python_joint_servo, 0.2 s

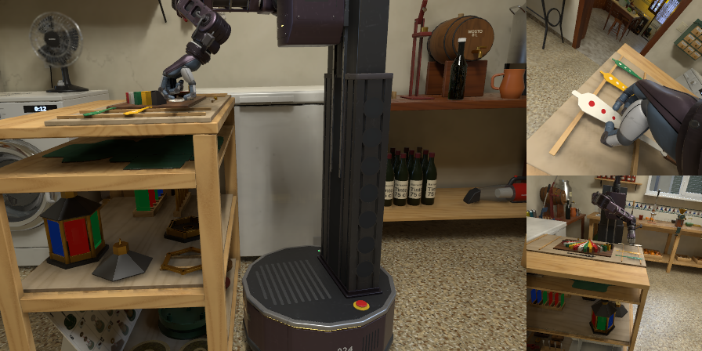R joints 92 -5 -115 105 48 -81 136, 422 146 874, 3 18 -98, 98 -18 0, 14, tips 14 17 91, 15 51 92, 6 37 59, -8 34 52, -18 34 47. Torso joints 651. Base. Camera 395 1126 944, -18 -95 -27, -98 19 -2
arm.servo_j([1.602, -0.086, -2.014, 1.840, 0.837, -1.411, 2.375])
arm.gripper.move(0.014)
arm.move_thumb(0.014, 0.017, 0.091)
arm.move_index(0.015, 0.051, 0.092)
arm.move_middle(0.006, 0.037, 0.059)
arm.move_ring(-0.008, 0.034, 0.052)
arm.move_little(-0.018, 0.034, 0.047)
torso.move(0.651)
base.move(0.000, 0.000, 0.000)

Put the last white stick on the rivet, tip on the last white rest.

arm.servo_j([1.630, -0.083, -1.998, 1.855, 0.865, -1.418, 2.370])
arm.gripper.move(0.011)
arm.move_thumb(0.013, 0.019, 0.090)
arm.move_index(0.015, 0.048, 0.090)
arm.move_middle(0.006, 0.037, 0.058)
arm.move_ring(-0.009, 0.034, 0.052)
torso.move(0.657)
